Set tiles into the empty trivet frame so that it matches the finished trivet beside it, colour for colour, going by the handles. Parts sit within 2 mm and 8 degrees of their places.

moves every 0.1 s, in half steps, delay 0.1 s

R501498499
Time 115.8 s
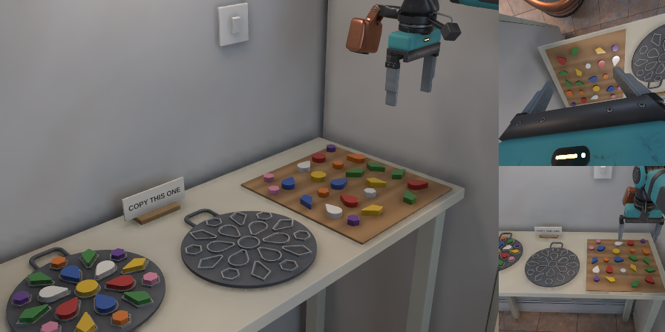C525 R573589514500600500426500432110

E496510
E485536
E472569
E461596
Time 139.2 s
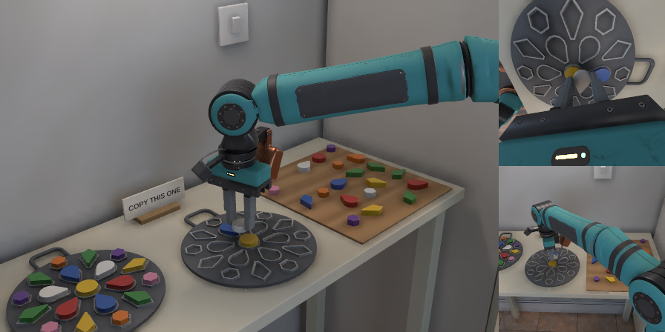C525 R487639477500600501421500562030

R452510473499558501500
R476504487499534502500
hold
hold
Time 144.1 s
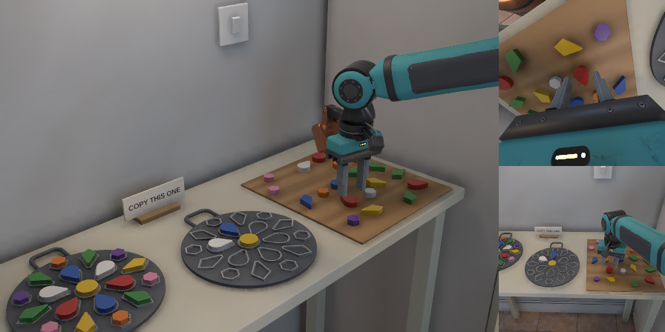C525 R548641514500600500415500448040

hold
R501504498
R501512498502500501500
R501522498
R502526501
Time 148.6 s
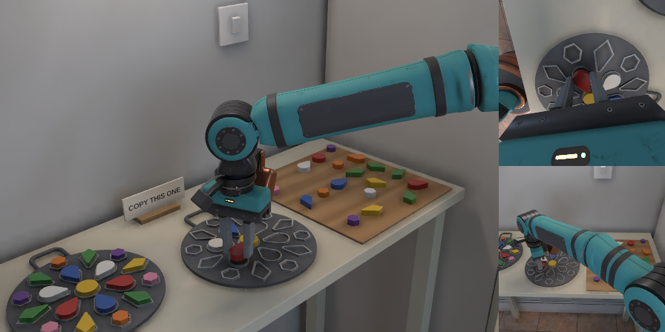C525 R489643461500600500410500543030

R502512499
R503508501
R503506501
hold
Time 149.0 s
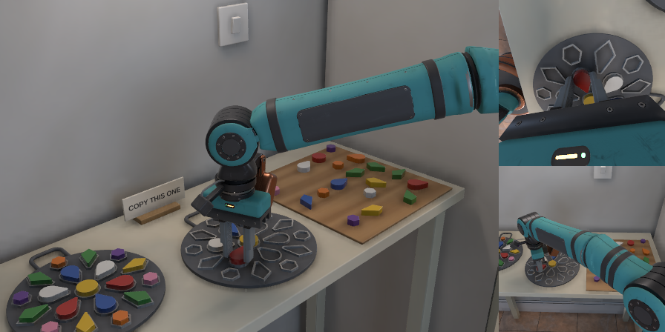C525 R489646461500600500410500543030

hold
hold
R502500499501500502514
R502498499501500502507
hold
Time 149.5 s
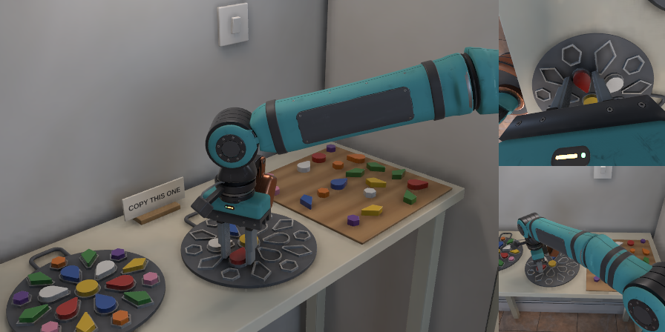C525 R489646461500600500410500543044

hold
R503496501
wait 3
R502488499
R503476501
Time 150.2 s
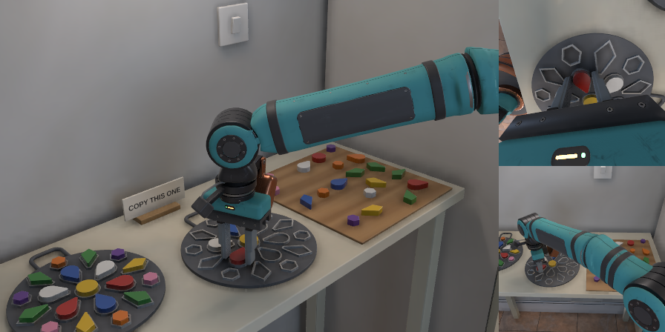C525 R489646461500600500410500543037

R507460505
R514450515
R532450538500502500500
R551458564500504500503
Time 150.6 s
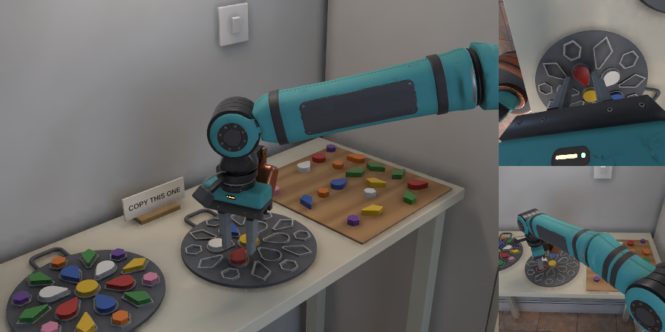C525 R490641462500600500410500543037

R573472591
R585484610500506500500
R594492621500506500500
R596496624500508500500
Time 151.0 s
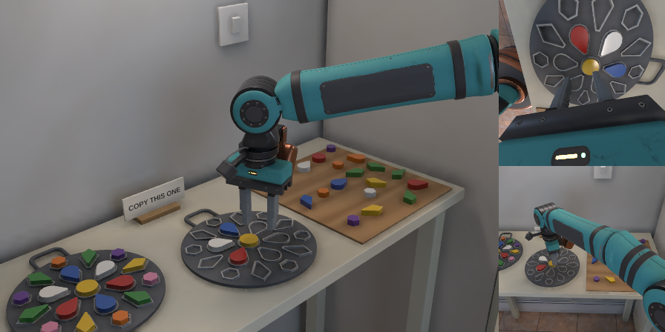C525 R500637477500600500411500546040

R597496625502506499500
R596496626502508499500
R597498625
R598498626502508499500
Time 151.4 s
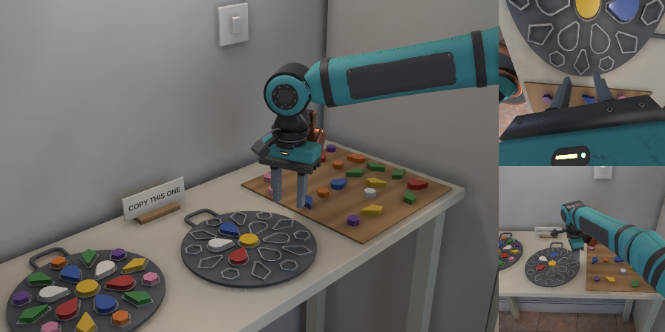C525 R515636497500600500413500549040

R597500626
R597504627502508499500
R594510623
R592514617500508500500
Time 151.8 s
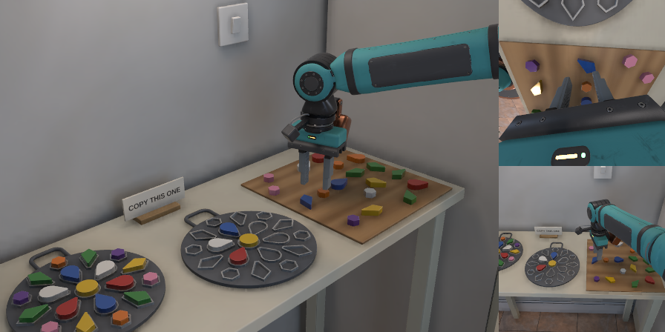C525 R531637517500600500415500552040

R577518598
R560518576502506499500
R537512545
R520508523
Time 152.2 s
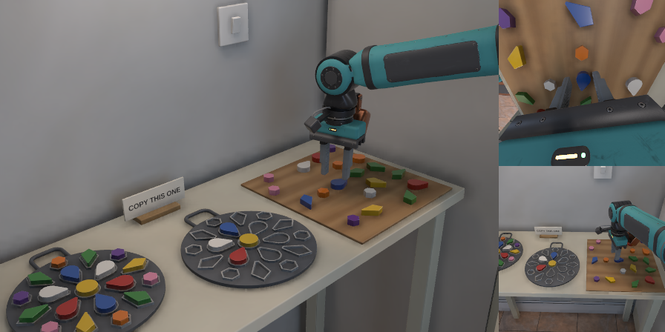C525 R542640533500600499417500555040

hold
hold
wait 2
R501504502
R501512502500502500500
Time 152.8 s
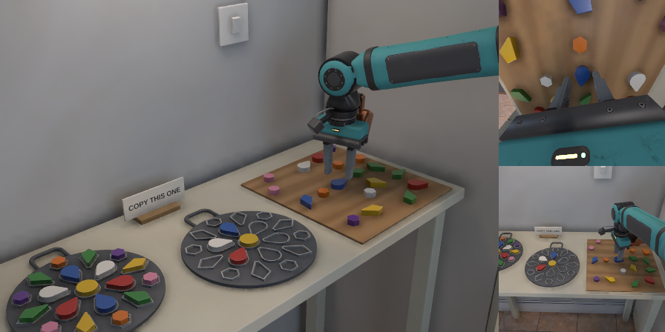C525 R544641534500600500417500556040

R501522502
R501526502
R502522499
R502516499
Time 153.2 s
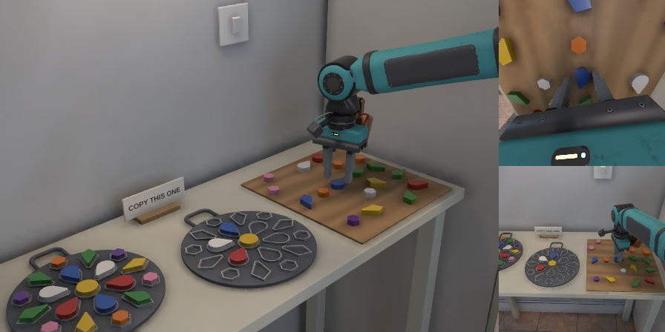C525 R544644535500600500417500556040

R502508499
hold
hold
R502498499501500502460
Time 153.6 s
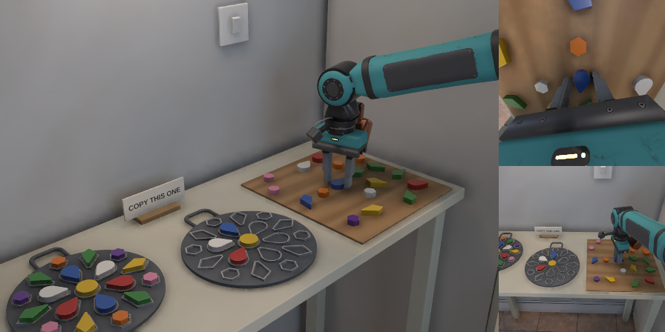C525 R544646535500600500417500556040

hold
hold
hold
hold
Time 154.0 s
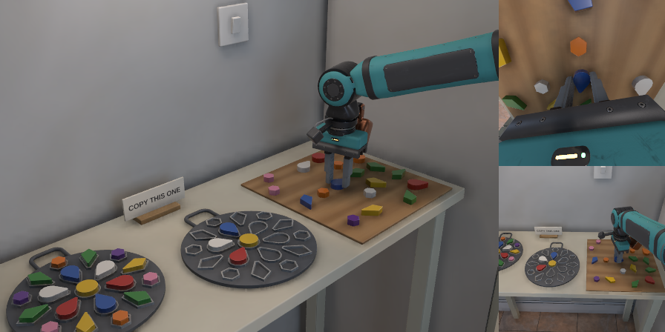C525 R544646535500600501417499556030

hold
R503488501
R502478499
R500462493500496500500
R493452483500488500500
R477452455500472500500
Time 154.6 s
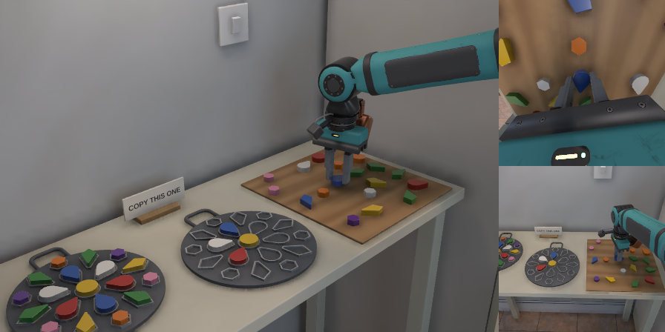C525 R543643534500600501417499556030

R460458428500452500500
R443474397499432498500
R431486378498420501500
R426494366498412501500
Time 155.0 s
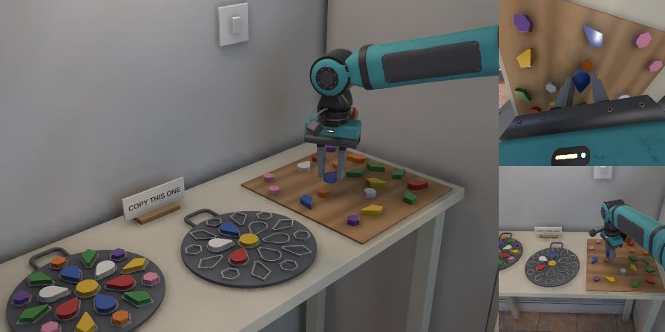C525 R537637523500600501405500531030

R422496361498410501500
R422496357498408500500
R421498358498408500500
R423502358498406502500
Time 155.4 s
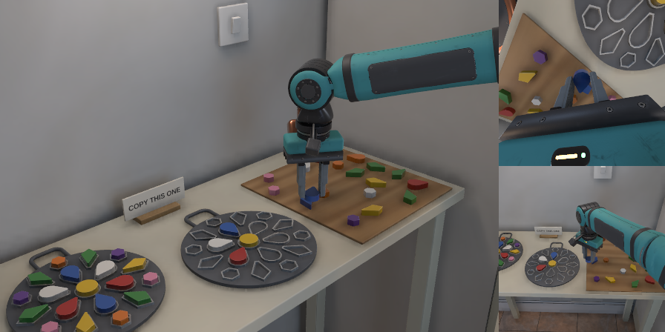C525 R524637501500600501402501482030

R422506360498406501500
R424510362497408501500
R427514369499410502500
R439518389499420502500
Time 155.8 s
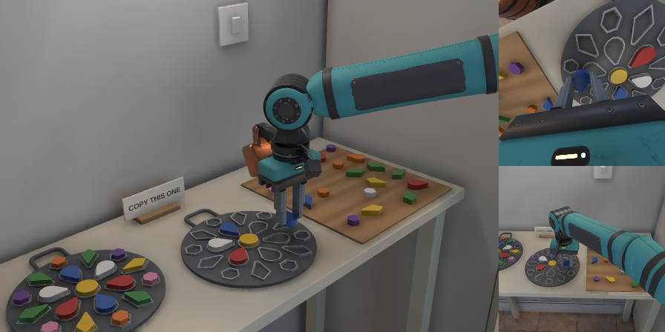C525 R511638478500600501424501435030

R454516416499434501500
R473512447498456501500
R487506473498476501500
R497500490498490501500
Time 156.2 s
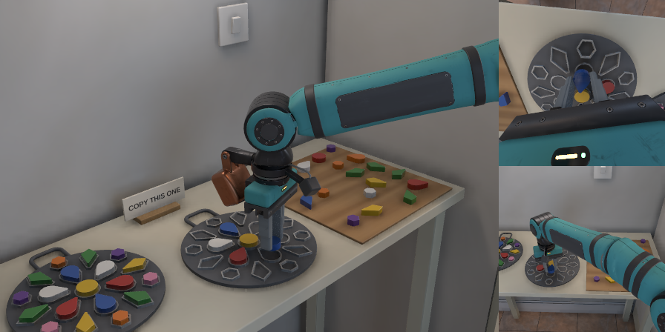C525 R504641465500600500451500413030

hold
hold
hold
R504504498
R504510498500498500500
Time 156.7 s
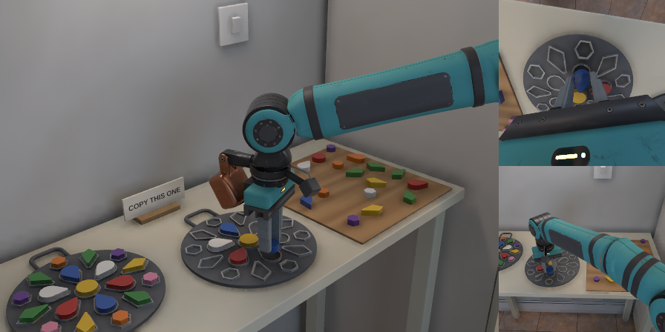C525 R503641464500600500453500412030

R504514498
R502516499
R503514501
R503514501
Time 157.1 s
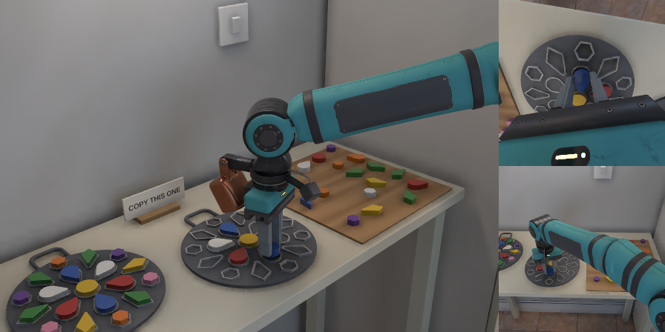C525 R503644464500600500454500411030

R503510501
R502506499
hold
R502500499
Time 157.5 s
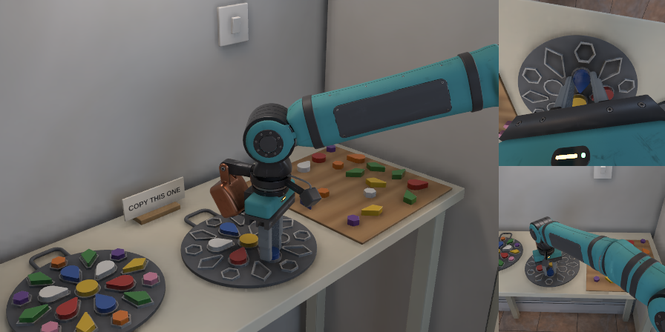C525 R503646464500600500454500411030

hold
hold
R502496499
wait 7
R502496499500500500515
R502498499500500500507
hold
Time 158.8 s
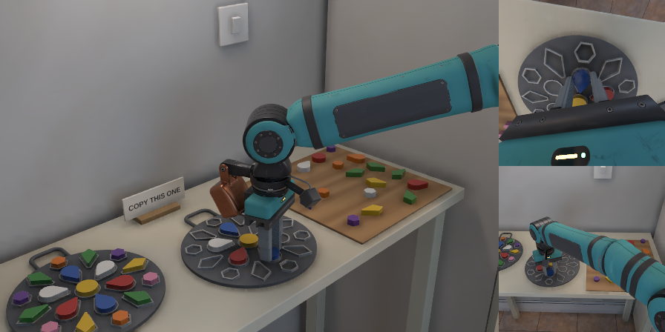C525 R503646464500600500454500411036

hold
hold
hold
R503488501
R503478501
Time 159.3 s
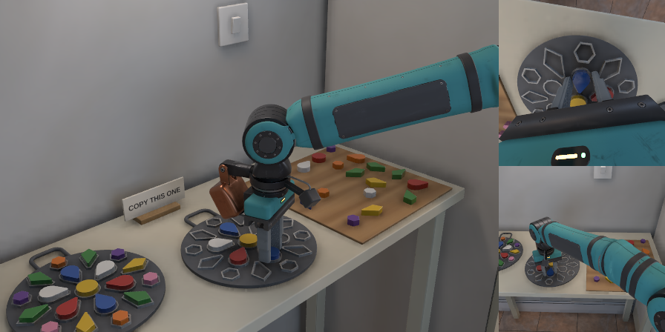C525 R503646464500600500454500411037

R509460504
R518450513501498502500
R542450533501492502500
R568458553500488500503
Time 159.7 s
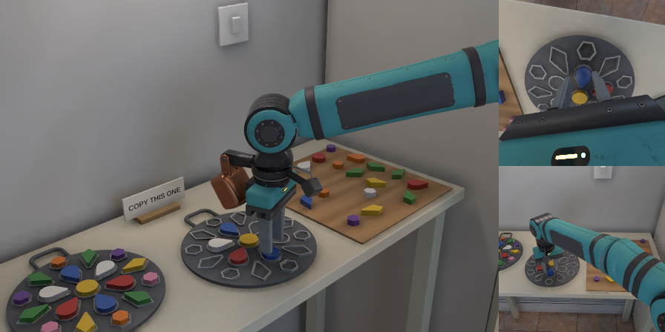C525 R505641465500600500455500411037

R596472575500482500500
R614484590500480500500
R623492599500478500500
R626496602500478500500
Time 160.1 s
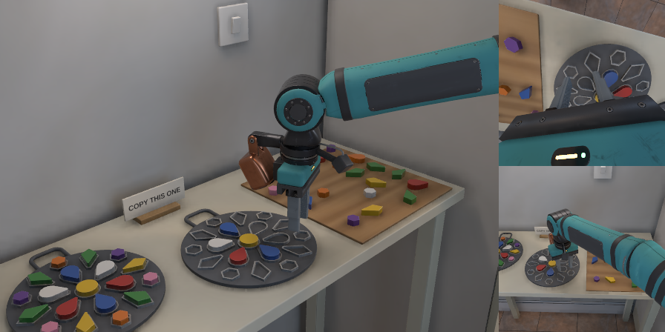C525 R519636477499600500463500407040

R628498602500478500500
R628498602502478499500
R630498603502476499500
R628498604502476499500
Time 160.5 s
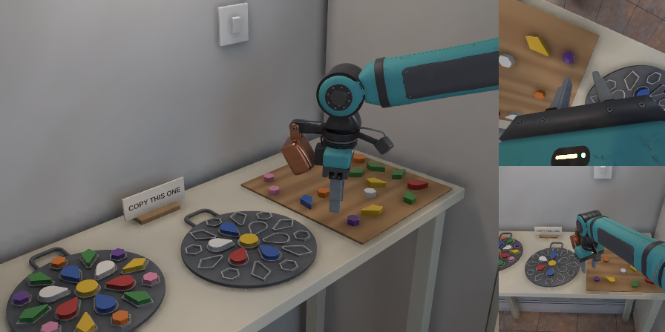C525 R539636494499600499475499403040

R629498603501476498500
R629498603502478498500
R628500602502478498500
R627506602502476500500
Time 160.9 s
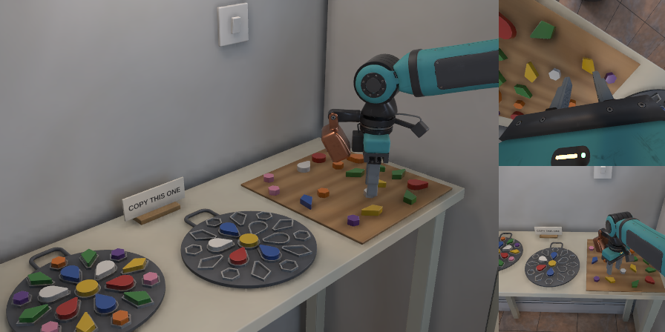C525 R559637510500600499488499401040

R625510602502476500500
R619516598502478498500
R601518583502480498500
R578518562502484498500
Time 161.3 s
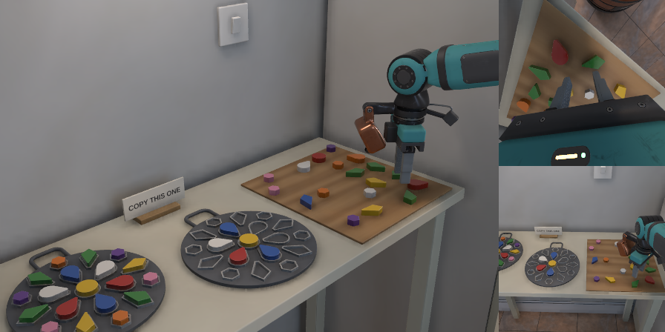C525 R579638526499600500501500400040

R549512537502488498500
R525506519
hold
hold
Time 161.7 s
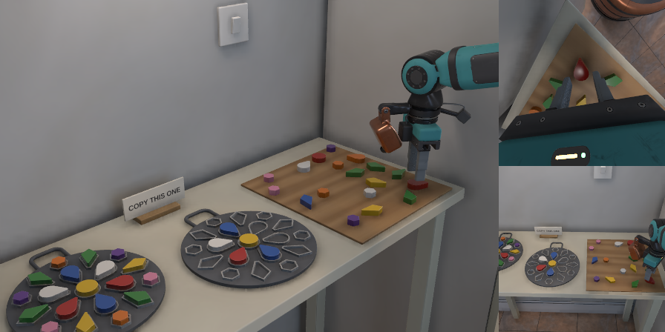C525 R587641533500600500507500400040

R502498500500500500500
hold
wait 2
R500506498
R500516498500502500500
